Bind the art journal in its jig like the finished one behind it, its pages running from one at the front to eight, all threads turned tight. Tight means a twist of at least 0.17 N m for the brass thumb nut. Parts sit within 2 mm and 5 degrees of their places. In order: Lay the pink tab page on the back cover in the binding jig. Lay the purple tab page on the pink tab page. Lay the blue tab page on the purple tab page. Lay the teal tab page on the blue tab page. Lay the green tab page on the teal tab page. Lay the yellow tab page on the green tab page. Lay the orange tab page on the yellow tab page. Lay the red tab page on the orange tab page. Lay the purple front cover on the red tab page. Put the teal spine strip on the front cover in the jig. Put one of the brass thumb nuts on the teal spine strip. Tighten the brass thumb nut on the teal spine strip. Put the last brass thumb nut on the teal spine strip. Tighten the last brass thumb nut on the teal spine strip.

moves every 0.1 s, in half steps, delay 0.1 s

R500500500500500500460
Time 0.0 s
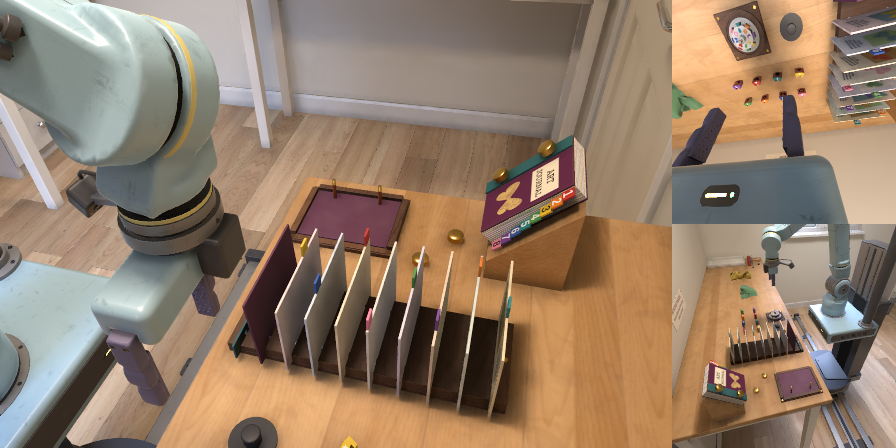C541 R471585324499600500530500595072e400499342

R508504490496494498460
R523508476490484492460
R544514456482470486460
R562518438473456479466
R579518427464444476500
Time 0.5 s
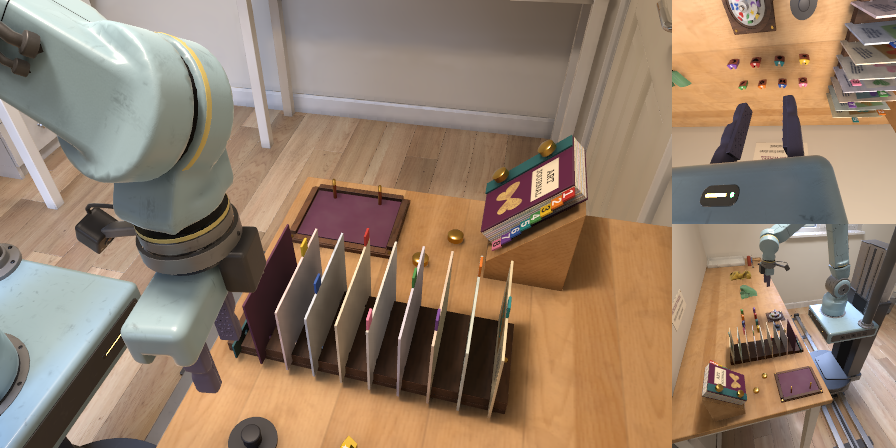C541 R480588315511599488509511599024e405500341

R590516425457434473500
R595512429454428475500
R596506438452428476500
R594500451450428477500
R592498462449428478500
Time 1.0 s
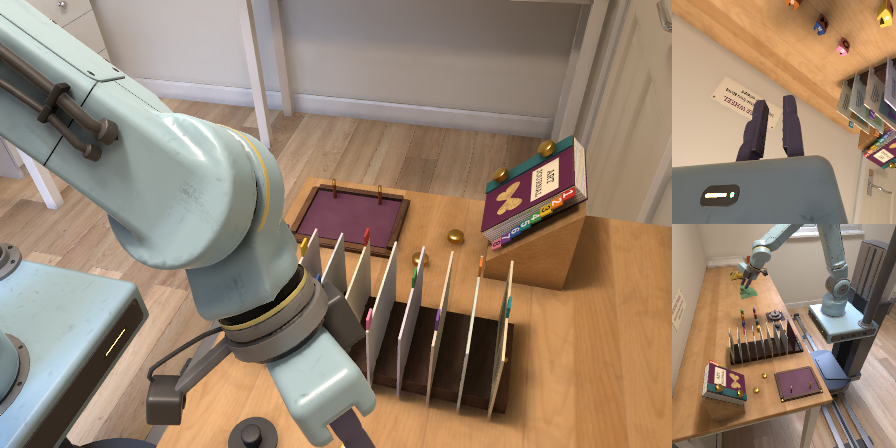C541 R506591297547582468456553572018e416505335

R586498475449428478500
R581496487448426481500
R574496501448428481500
R567500513448428481500e556528522
R558500525447428479500e548530505
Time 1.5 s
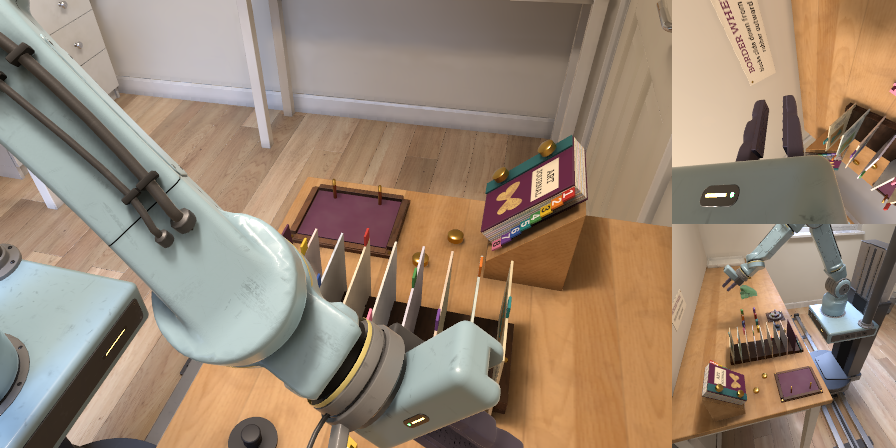C541 R527591295580557479442581499018e431512338

R547504530447428476500
R536508543447428476500
R526512550449428475500
R512516554453430473500
R499522559454428472500
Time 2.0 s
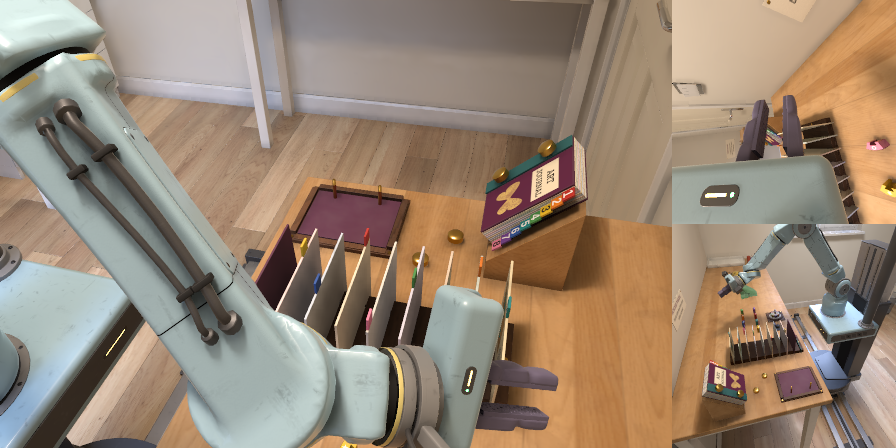C541 R536594307592535518485572432018e441520335

R487526562455428469500
R473530562458430467500
R457532560464428466500
R444534558468428463500
R433536551472428463500
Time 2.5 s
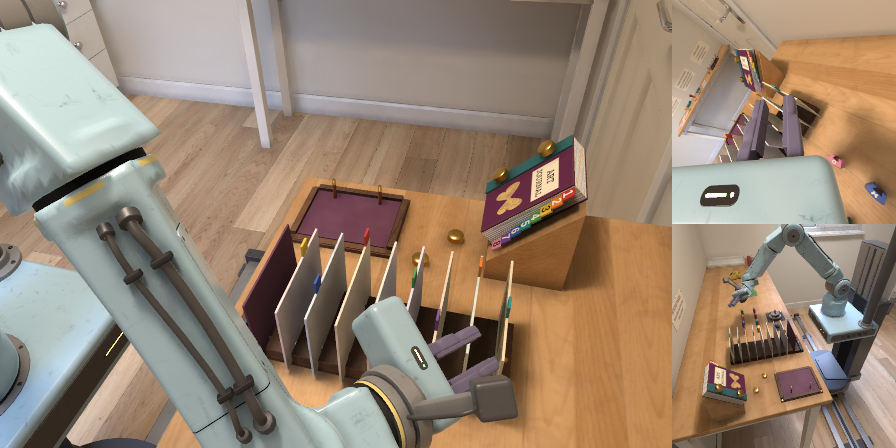C541 R527602323573524565555536425018e449528326

R421538547476428461500
R418536535483432461500
R423530524489442467500
R440522514495458477500
R465512508499474487500
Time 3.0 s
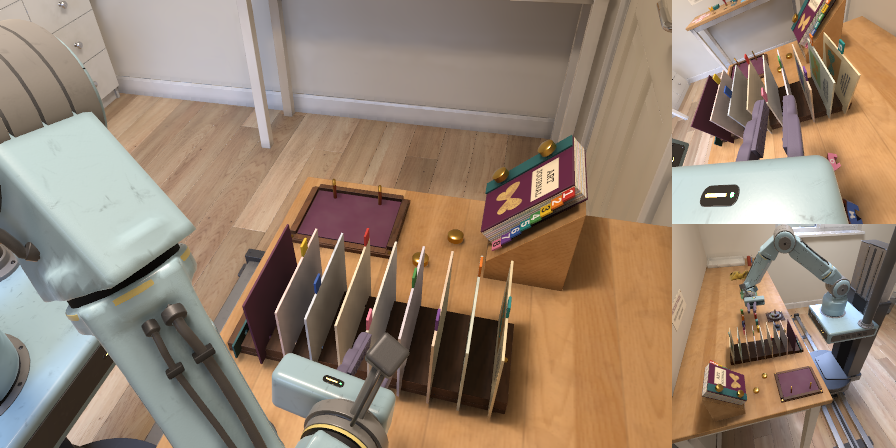C541 R507610332534518592594503465018e453536319

R485506502499488494500
hold
R498500501
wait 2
R500506504
R501516509
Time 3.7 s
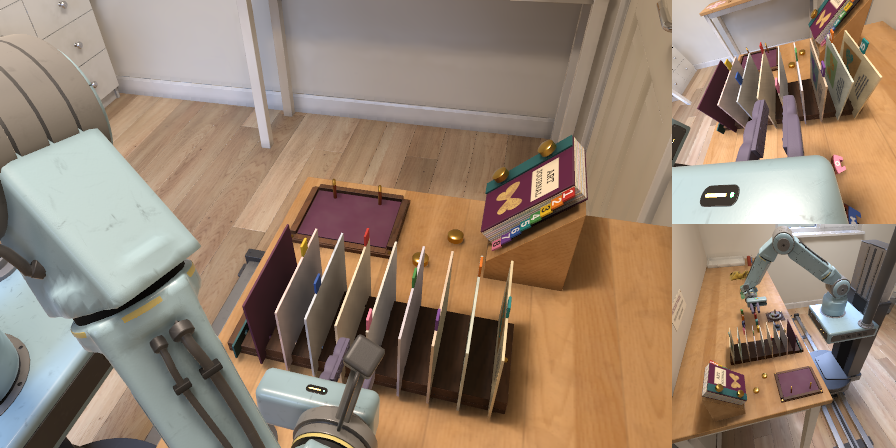C541 R505611333530517594595500470018e454537319

R501524513
R502526515
R503528517
R502530518
R501530521e519520516
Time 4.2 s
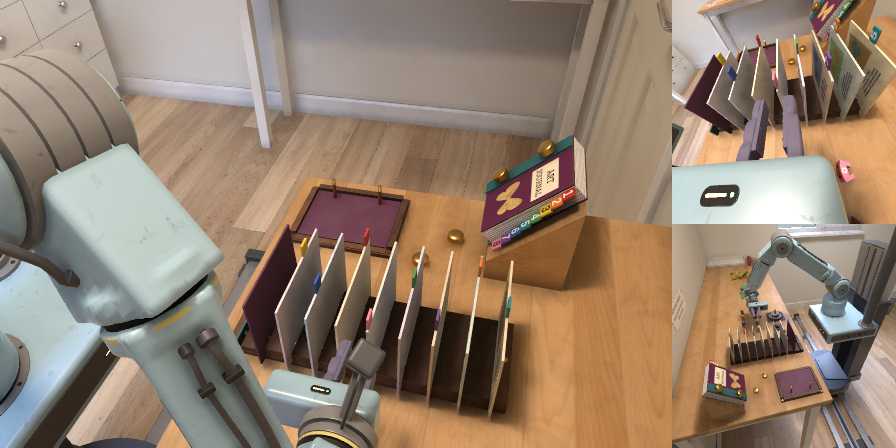C541 R505618337530517594595500470018e458541320

R502528522
R506524532
R510516543
R509510544
R504506533
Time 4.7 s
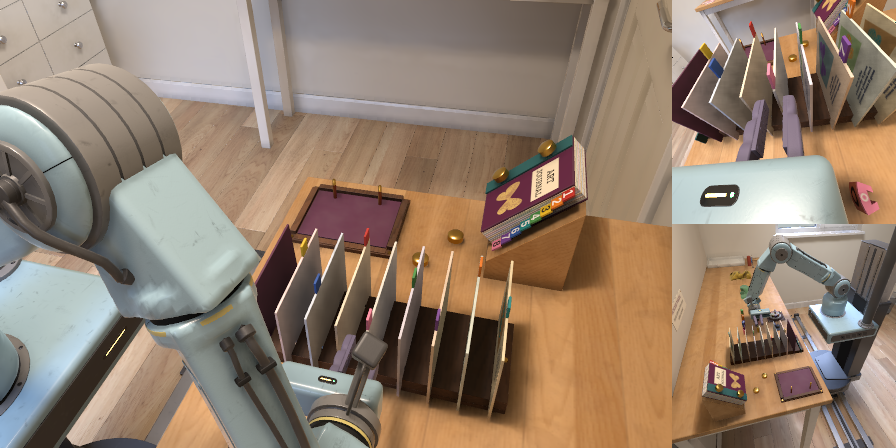C541 R507624346530517594595500470018e462545327

R500502519
R499502510
hold
R500500500
hold
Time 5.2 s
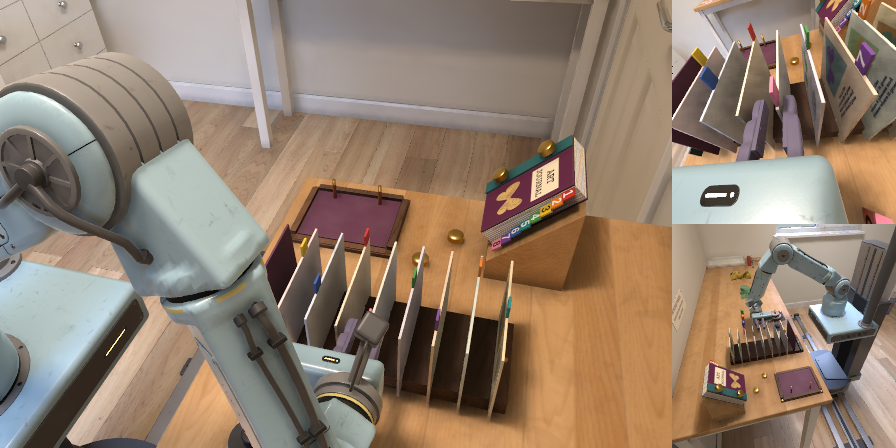C541 R507625349530518594595500470018e462544328

hold
R500500500500500500482
hold
hold
hold
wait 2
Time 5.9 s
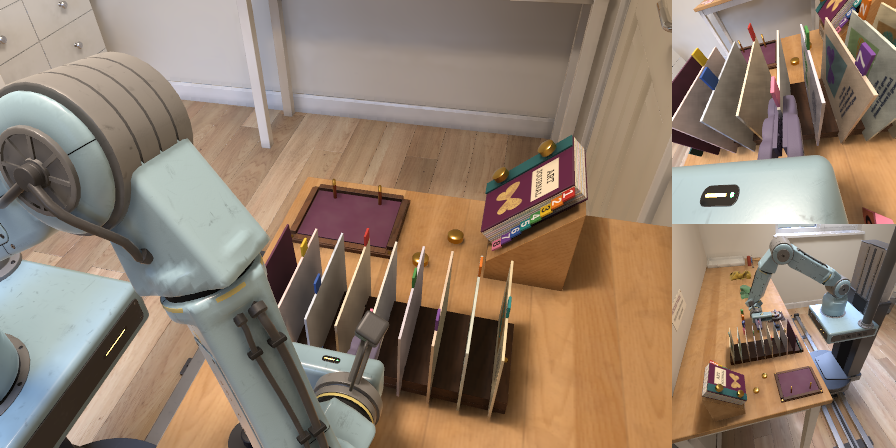C541 R507625349530518594595500470002e462544328

R500496500
R500484500
R500466500
R500446500
R500428500
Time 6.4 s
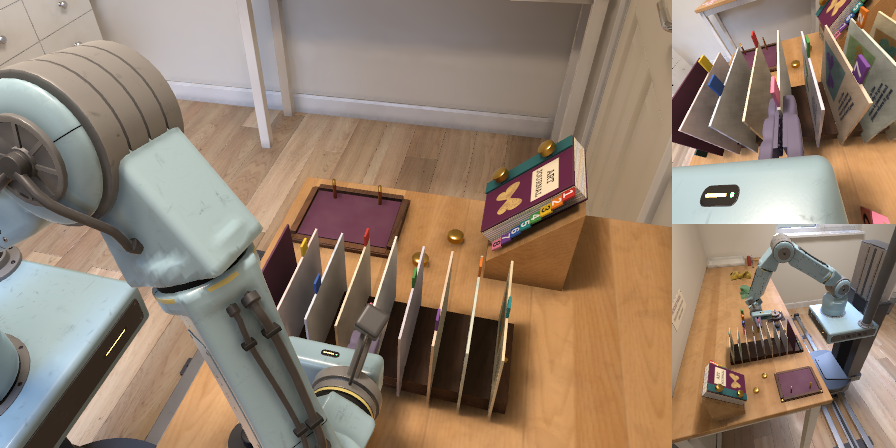C541 R507620350530518594595500470002e458539329

R500404500
R498386501504502502500
R498386504517512508500
R498402515530522514500e444446504
R491436546537528517500
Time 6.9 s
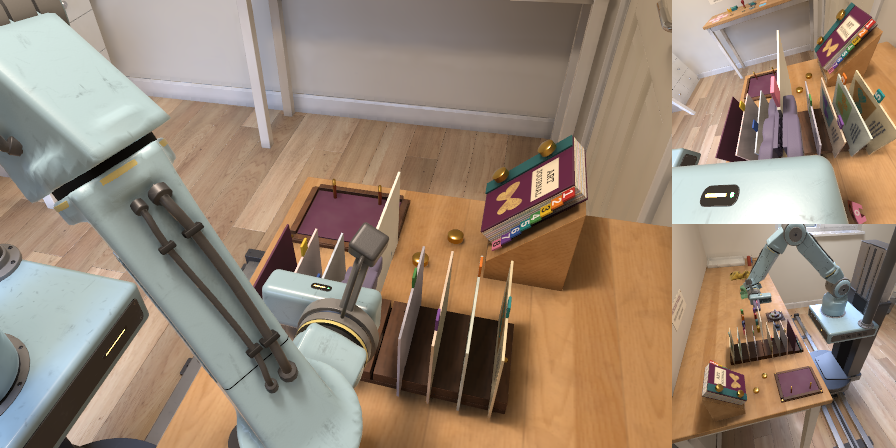C541 R507592350535512593593507464002e443522330

R481474575538530519500
R476504586538532519500
R475516589538532519500
R478520586538530519500
R478524586538530519500
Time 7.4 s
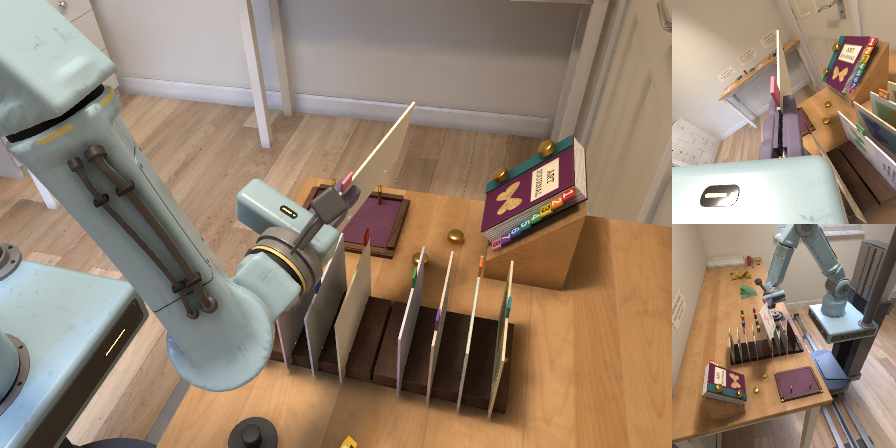C541 R501588371561489578575538446002e440519337

R482524582535530518500
R488522578535528518500
R491522576532526518500
R490522575531526516500
R483522572531526516500
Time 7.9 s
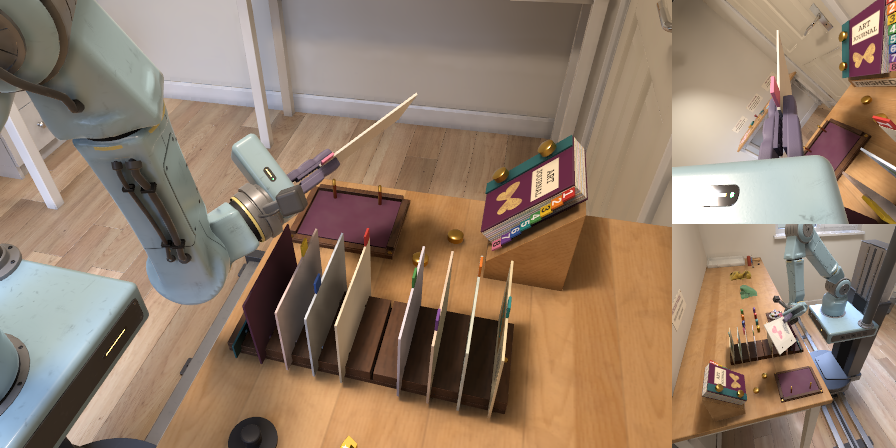C541 R497595394582480554551567447002e452528344

R477522566528526515500
R471520560528524515500
R476518548525520513500
R482518535518516510500
R485518528516514507500
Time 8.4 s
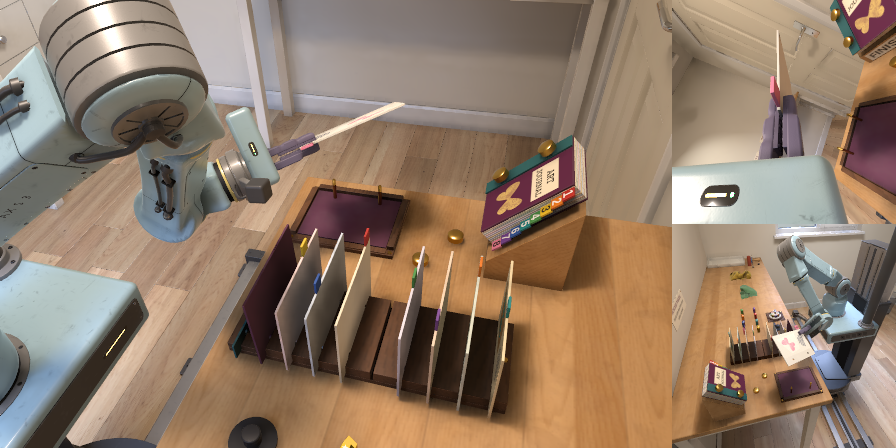C541 R491600410594482530530585457002e466547350

R485518528514514508500e527554532
R486520530515514509500e495502576
R486530530518514510500e467468617
R489540524518516510500
R491542520520518509500
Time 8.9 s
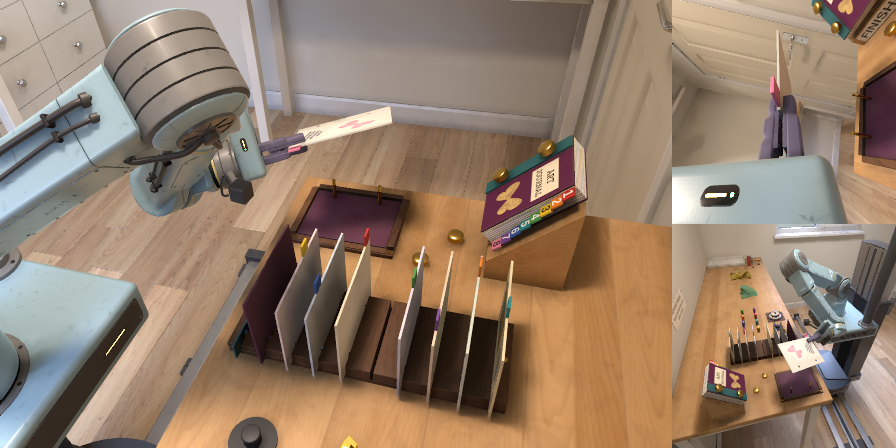C541 R487607418598486515518593468002e464549372

R492552517524520511500
R495572508528524515500e469518594
R499584498529526517500e471526586
R498574497525522513500e479528565
R500560496515514509500e488526545
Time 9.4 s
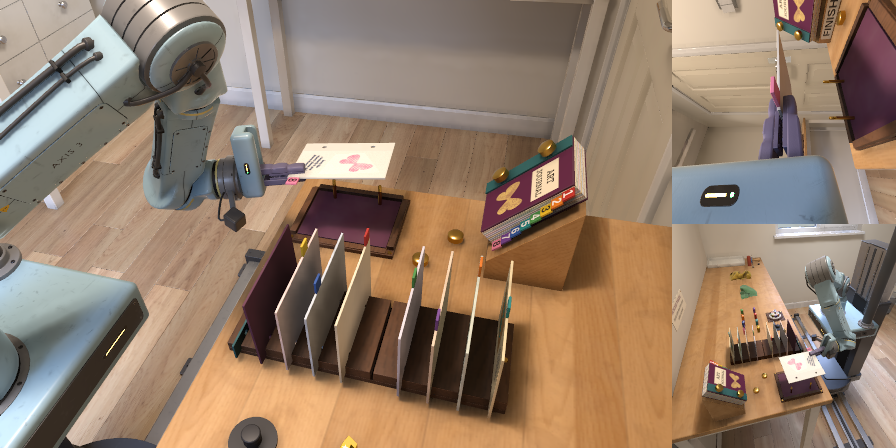C541 R486625420600497492502599489002e456554396

R501544497508506505500e487520536
R500530500e487514529
Re492506514
R500502500
hold
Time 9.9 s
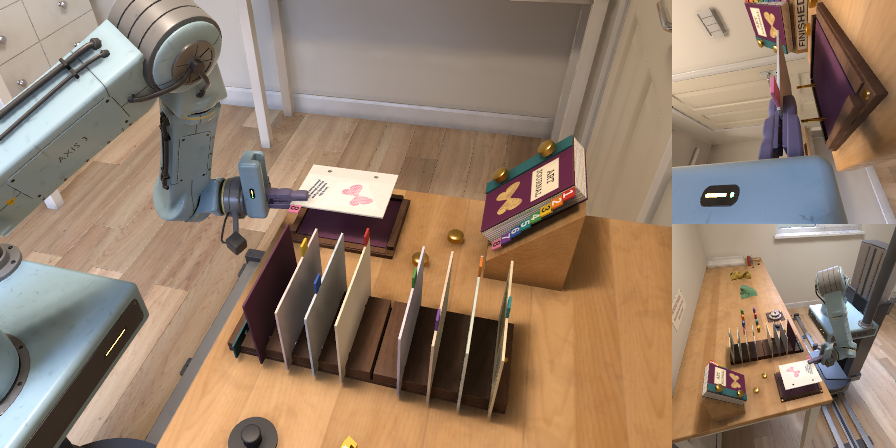C541 R486634420599501487499600494002e453557402

hold
R505508497498502501500
R510514496497502502500
R508516497
R503516501
R499518503
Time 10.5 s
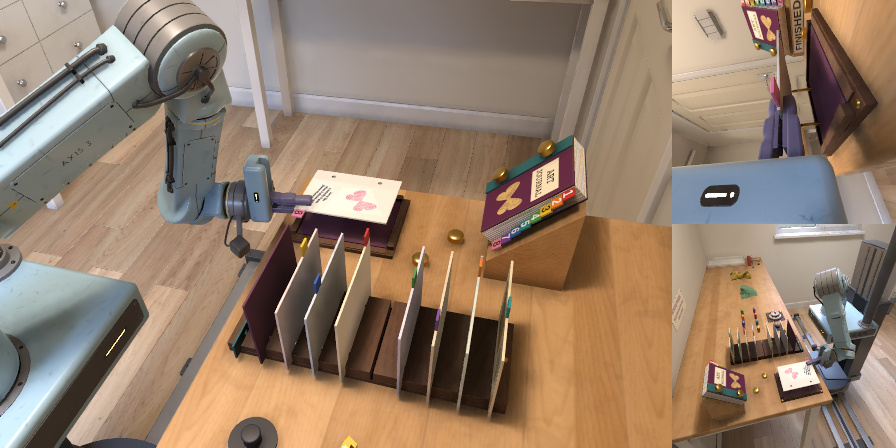C541 R487637419599502486498600493002e455560402

R500522500
R500520500496500500500
R500516500492500503500e497512511
R500510500492500503500e495504510
R500508500494500501500e493502511
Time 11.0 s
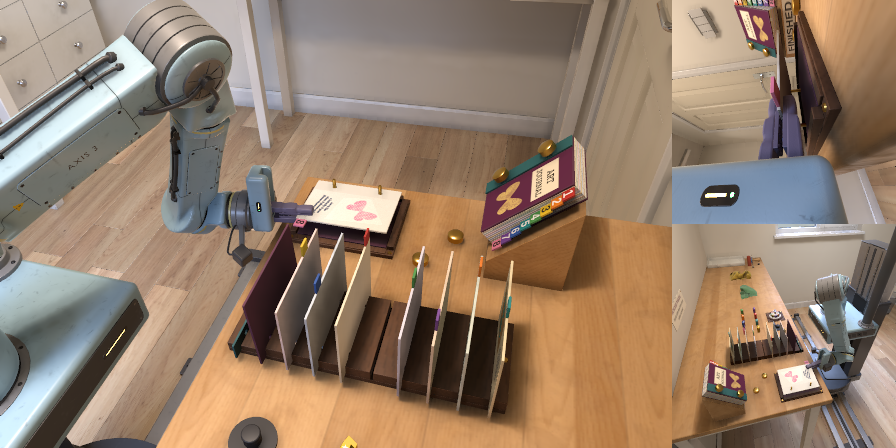C541 R487641419599502486496599489002e454564405

Re498500504
R500502500
hold
hold
R500500500500500500512
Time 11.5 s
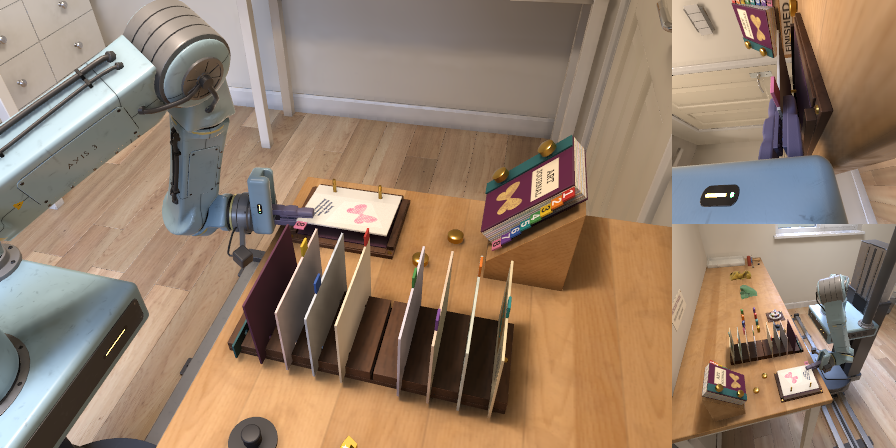C541 R487642420599502486496599487002e454564406

hold
hold
hold
R497500499
R487500501
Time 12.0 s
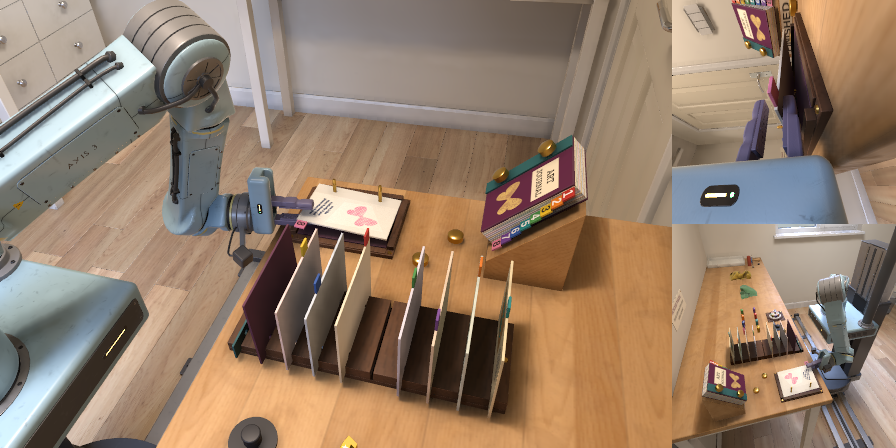C541 R487642420599502486496599487018e454564406

R474498504
R462496507497498499500
R455490507493494497500
R465456508487488494500
R483418506480482491500
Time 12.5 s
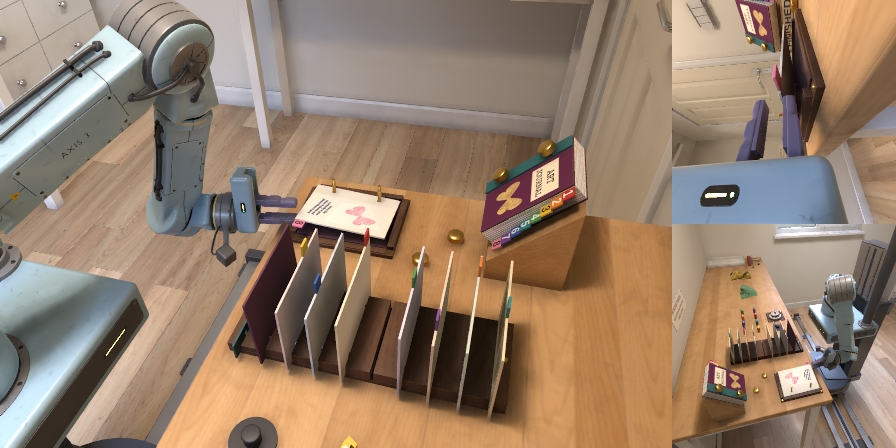C541 R478640421599500490498599483018e445559413

R495392503477480486500e464410476
R500382504474478485500
R506378501473476486500
R514382492474476485500e499408400
R526402477477478486500
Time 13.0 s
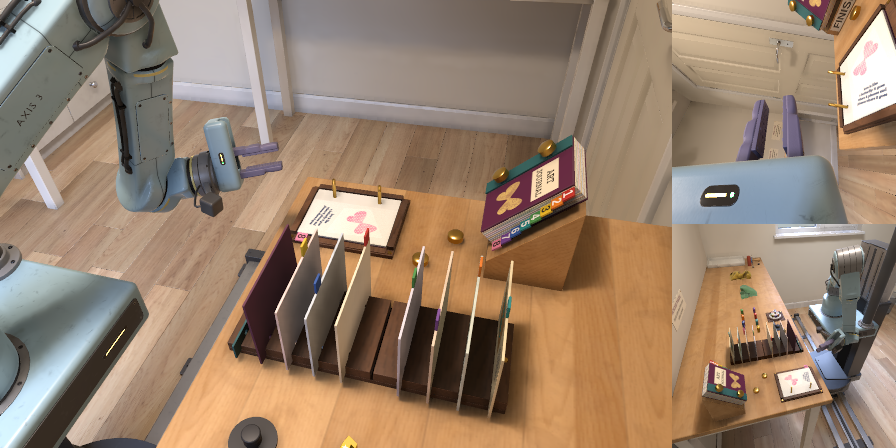C541 R478609422599489512515591462018e440534396

R541424463478480488500
R550444452479480489500
R556466442479480489500
R559480428479480489500
R555490414478478488500
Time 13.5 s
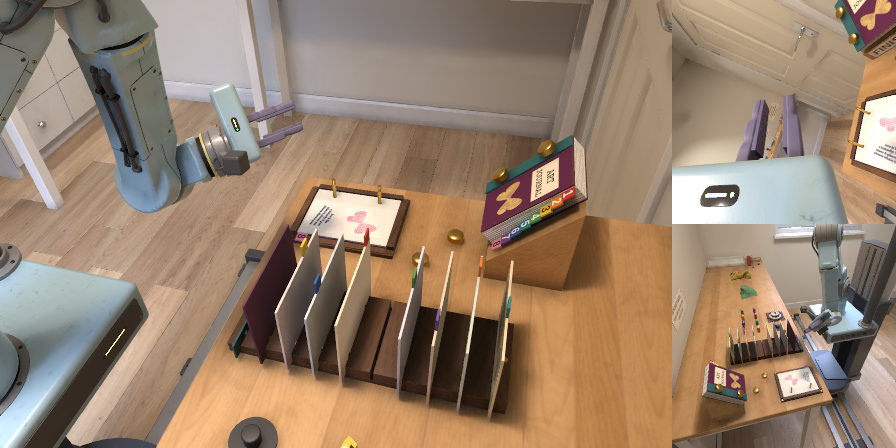C541 R490593409593483533533579449018e441522371

R545494399477478486500
R534498392475478487500
R523498389475476487500
R521498390475474487500
R527498392473474486500
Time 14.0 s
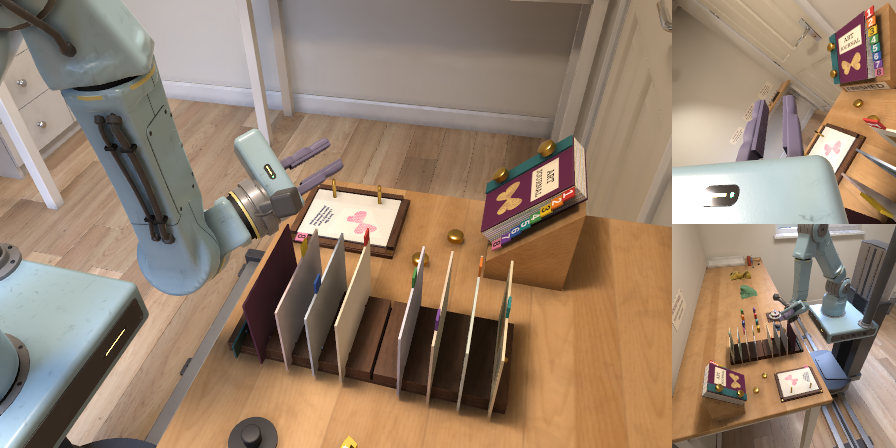C541 R500592380581482556553562442018e444521352

R536498395473474486500e512510440
R544498400473476486500
R549500397473476486500
R547500398473476486500
R547504398475476487500
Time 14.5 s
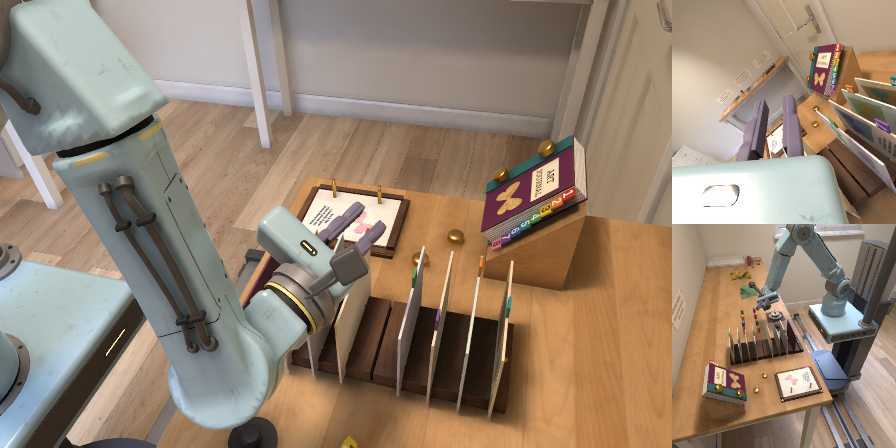C541 R512591351563490577574538444018e449526337

R545514402475476487500
R540548416473476486500
R530580442474478485500
R517606471474478485500
R506612499475478487500e555586506
